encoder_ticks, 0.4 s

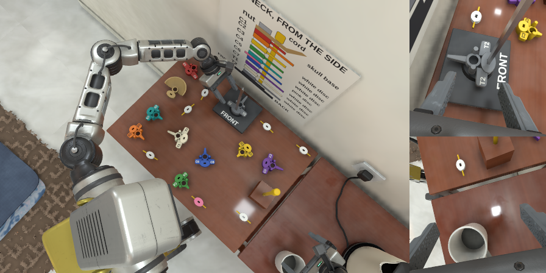R joints 122 64 -123 87 -51 85 -87, 438 -322 183, -10 42 -90, 97 23 0, 110. L joints 86 55 -98 77 128 -56 114, 547 233 85, 20 -63 -75, -96 -30 0, 59. Torso joints 361. Base. Camera 263 -67 1117, 12 19 -97, 86 -52 0
3431,2775,650,3032,1472,3019,1062,110,3026,2669,937,2925,3500,1413,3351,59,361,0,0,2048

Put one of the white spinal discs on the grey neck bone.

3431,2775,650,3032,1472,3018,1062,110,3129,2654,852,2996,3364,1318,3443,40,361,0,0,2048
